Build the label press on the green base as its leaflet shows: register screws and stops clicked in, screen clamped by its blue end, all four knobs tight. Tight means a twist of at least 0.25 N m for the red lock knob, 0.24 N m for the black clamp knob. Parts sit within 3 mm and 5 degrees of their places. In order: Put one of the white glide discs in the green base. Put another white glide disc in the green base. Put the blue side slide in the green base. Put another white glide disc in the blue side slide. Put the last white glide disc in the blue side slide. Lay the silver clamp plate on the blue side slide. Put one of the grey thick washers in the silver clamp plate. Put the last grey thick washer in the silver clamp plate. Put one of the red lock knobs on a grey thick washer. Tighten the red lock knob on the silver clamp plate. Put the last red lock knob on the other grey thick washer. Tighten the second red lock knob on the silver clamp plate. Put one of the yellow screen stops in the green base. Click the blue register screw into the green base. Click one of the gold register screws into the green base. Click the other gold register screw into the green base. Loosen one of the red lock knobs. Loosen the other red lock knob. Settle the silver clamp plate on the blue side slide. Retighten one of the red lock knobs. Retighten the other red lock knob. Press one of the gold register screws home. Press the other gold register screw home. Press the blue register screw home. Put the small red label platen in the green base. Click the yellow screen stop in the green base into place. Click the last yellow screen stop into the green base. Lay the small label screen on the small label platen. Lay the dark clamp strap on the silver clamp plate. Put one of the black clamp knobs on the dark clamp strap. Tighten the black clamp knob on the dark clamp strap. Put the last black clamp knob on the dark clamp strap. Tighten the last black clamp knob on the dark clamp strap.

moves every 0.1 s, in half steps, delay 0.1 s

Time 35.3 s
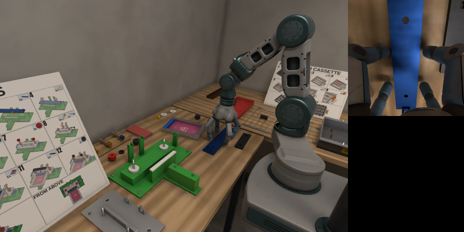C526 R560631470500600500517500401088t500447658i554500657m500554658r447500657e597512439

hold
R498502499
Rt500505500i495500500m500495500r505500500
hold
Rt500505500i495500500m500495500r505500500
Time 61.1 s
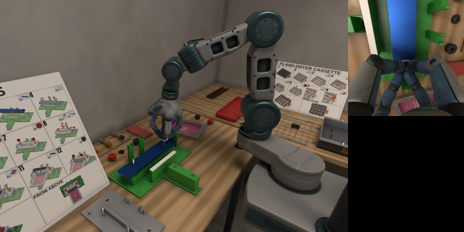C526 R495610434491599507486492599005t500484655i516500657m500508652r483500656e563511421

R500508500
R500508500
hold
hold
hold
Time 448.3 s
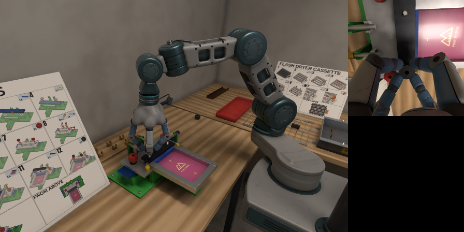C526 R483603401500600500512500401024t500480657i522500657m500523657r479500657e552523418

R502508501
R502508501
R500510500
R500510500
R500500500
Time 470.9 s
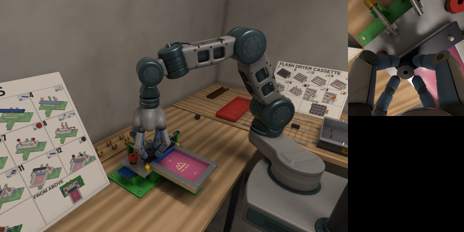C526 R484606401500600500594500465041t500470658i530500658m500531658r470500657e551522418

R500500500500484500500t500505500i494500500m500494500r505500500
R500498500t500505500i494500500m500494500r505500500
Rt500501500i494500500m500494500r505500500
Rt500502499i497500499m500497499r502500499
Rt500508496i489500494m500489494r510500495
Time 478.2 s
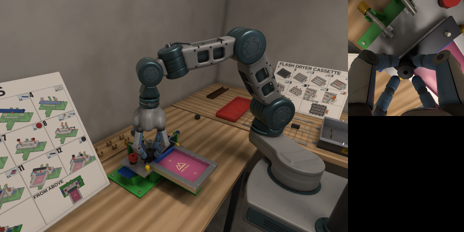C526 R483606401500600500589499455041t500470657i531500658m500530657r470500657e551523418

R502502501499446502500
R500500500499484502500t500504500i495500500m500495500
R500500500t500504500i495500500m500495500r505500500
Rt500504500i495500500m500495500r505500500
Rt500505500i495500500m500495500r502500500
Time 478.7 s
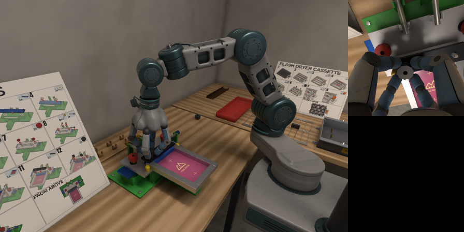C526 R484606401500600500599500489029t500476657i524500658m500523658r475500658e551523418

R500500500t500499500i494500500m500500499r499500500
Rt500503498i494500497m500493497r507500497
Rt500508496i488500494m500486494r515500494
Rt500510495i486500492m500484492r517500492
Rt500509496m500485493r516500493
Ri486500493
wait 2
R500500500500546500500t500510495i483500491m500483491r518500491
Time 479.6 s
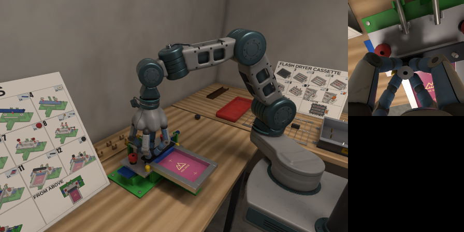C526 R484607401500600500599500488025t500478656i521500657m500521657r477500657e551523418

R500500500500590500500t500513494i479500488m500478488r523500488
R500500500503608499500t500515493i477500487m500476487r525500487
R500498500503610499500t500517492i474500485m500473485r528500485
R499498502500610500500t500519491i471500482m499470482r531500482
R499498502500610500500t500519490i469500481m499469481r532500481e502506504
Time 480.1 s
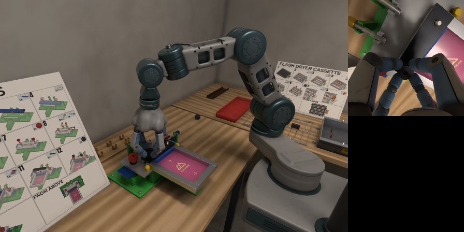C526 R484607401500600500559500419024t500478656i520500657m500521657r478500657e551523418

R499500502500612500500
R499498502500612500500
R499498502500610500500m499469481
R499500502500610500500
R499498502500610500500
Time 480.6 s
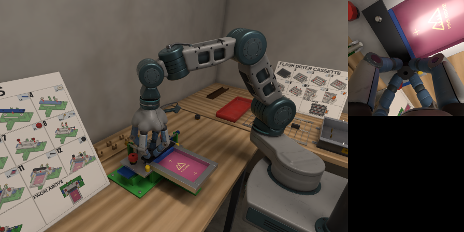C526 R484607401500600500462500408023t500479656i520500657m500521657r478500657e551523418

R501498503501610498500
R501500503501610498500e499508502
R501500503500608500500
R501498503500594500500
R501500503500580500500
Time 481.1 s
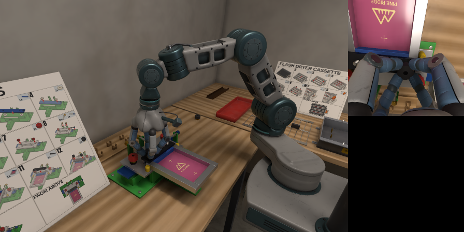C526 R483607401499600500402499482023t500479656i520500657m500521657r478500657e551524418

R501500503500572500500
R502498504500570500500
R502500504498568499500
R502500504500568500500
R502500504501570498500
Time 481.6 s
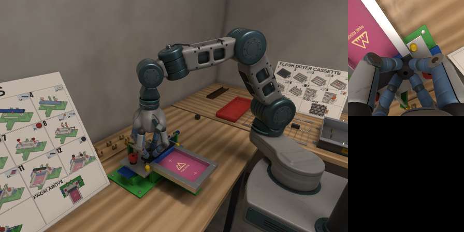C526 R483607401499600500411500546023t500479656i520500657m500521657r478500657e551523418

R502500501501570498500
R503500502500570500500
R503500502500570500500e505506503
R503500502500568500500
R503500502500568500500
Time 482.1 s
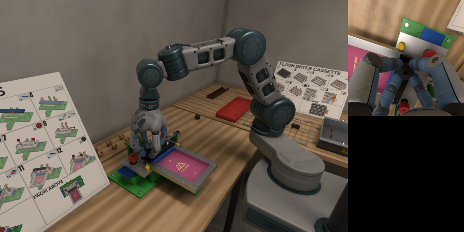C526 R483607401500600500457500590023t500478656i520500657m500521657r478500657e551523418

R502500501500570500500
R502500501500570500500
R502500501500568500500
R502500501500570500500t500517492i472500483m499472483r529500483
R502500501500570500500t500519490i469500480m499469480r532500480
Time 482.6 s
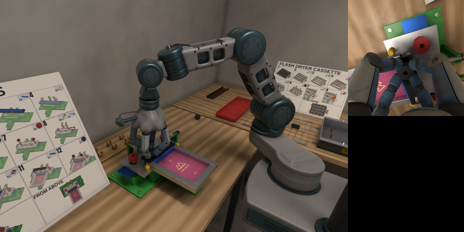C526 R483607401500600500519500598023t500478656i520500657m500521657r478500657e551523418

R502500501500566500500m499469480
R500500500500492500500m499469480
Rm499469481
hold
hold
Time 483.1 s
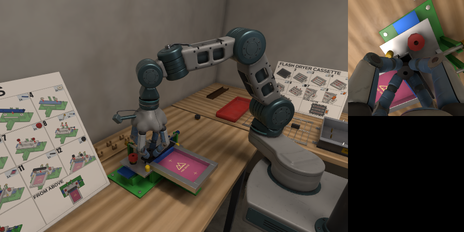C526 R483607401500600500535500594023t500479656i520500657m500521657r478500657e551523418

hold
R500500500500510500500
R500500500500522500500
R500500500500526500500
R500500500500524500500m499469481
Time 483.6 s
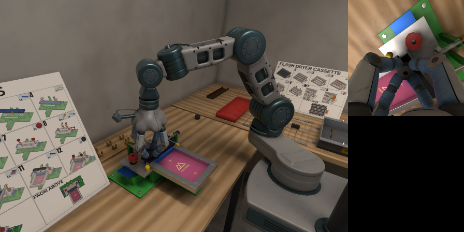C526 R483607401500600500545500589023t500478656i520500657m500521657r478500657e551523418

R500500500500518500500m499469481
Rm499469481
Rm499469481
Rm499469481
Rm499469481
Rm499469481
Rt500514493i476500486m499476486r525500486
Rt500505498i491500496m500491496r509500496
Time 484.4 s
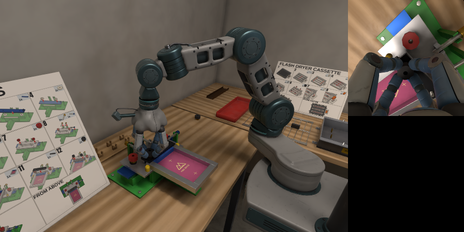C526 R483607401500600500552500585024t500478656i521500657m500521657r478500657e551523418

Rt500499500i501500500m500501500r499500500
Rt500497500i503500500m500503500r497500500
R500500500t500495500i505500500m500505500r495500500
Rt500492500i509500500m500508500r493500500
Rt500494501m500507500
Rt500497501i505500500r497500500
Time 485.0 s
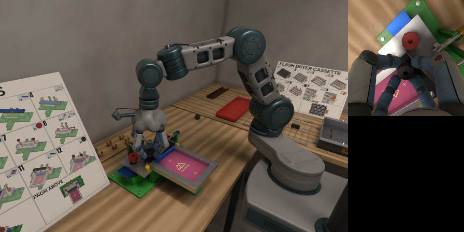C526 R483607401500600500553500585039t500470657i528500657m500528657r471500657e551523418

hold
hold
R500496500
R502476501
R505458510
R518456538
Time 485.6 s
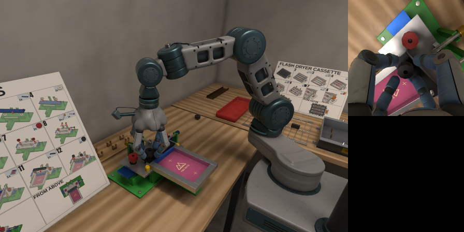C526 R483605401500600500553500585043t500469658i531500657m500531657r469500657e551522418

R533468571t500498500i502500500m500502500r497500500
R545492596500500500500
R550512606t500498500
R551522609
R551524609e545502537
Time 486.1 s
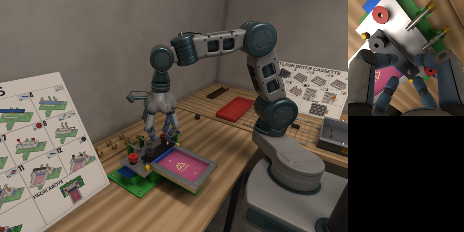C526 R492600420500600500553500585047t500467658i533500657m500533657r467500657e562518426

R553524610
R553524610
R550524611500502500500
R550524611
R553524610
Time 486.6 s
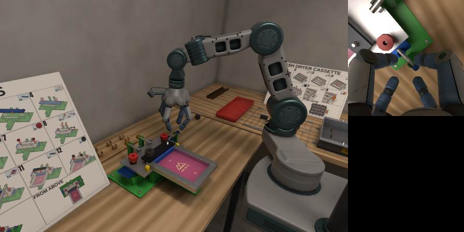C526 R505606450500600500554500584048t500467658i533500657m500533657r466500657e572518436

R553524610
R553524610
R551524609e518520542
R551524609502502501500
R553524610
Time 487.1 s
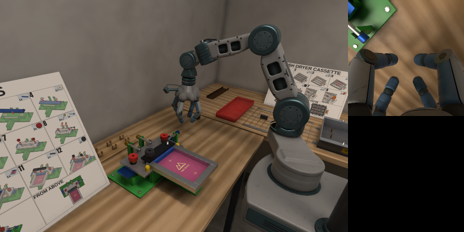C526 R519613480500600500554500584048t500467658i533500657m500533657r466500657e577521447

R550524611
R548524610
R548524602
R545522593
R535516575e507532540
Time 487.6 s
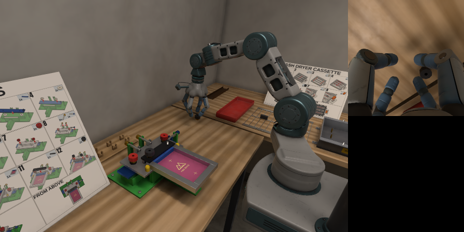C526 R532619509500600500555500584048t500467658i533500657m500533657r466500657e579528461

R525510554
R513506528
R502502508
hold
R500500500500500500500
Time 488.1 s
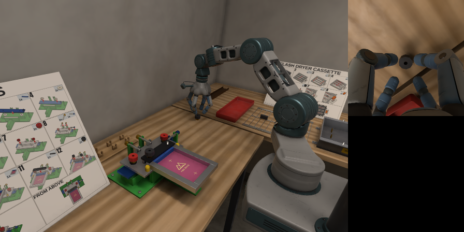C526 R538622522500600500555500584048t500467658i533500657m500533657r466500657e580534468

R500500500
hold
hold
hold
R500514500
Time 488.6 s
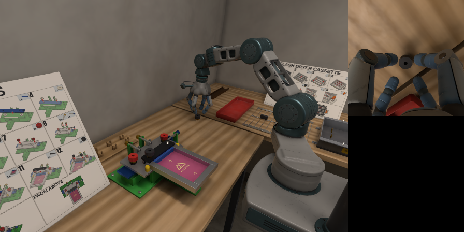C526 R538622522500600500554500584048t500467658i533500657m500533657r466500657e580534468

R501528498
R501532498
R500528500
R500522500
R500516500
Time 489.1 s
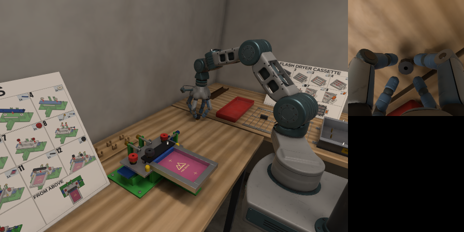C526 R538628522500600500555500584048t500467658i533500657m500533657r466500657e579535469

R500510500
R500506500
hold
hold
Rt500505500i495500500m500495500r505500500
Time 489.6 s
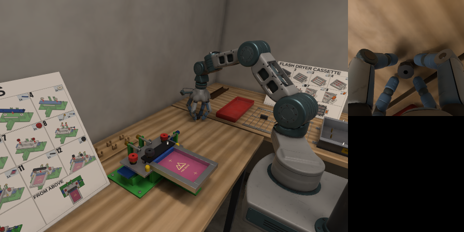C526 R538631522500600500555500584048t500467658i533500657m500533657r466500657e578536469

R500500500
Rt500505500i495500500r505500500
Rt500505500i495500500m500495500r505500500
Rt500505500i495500500m500495500r505500500
Rt500505500i495500500m500495500r505500500
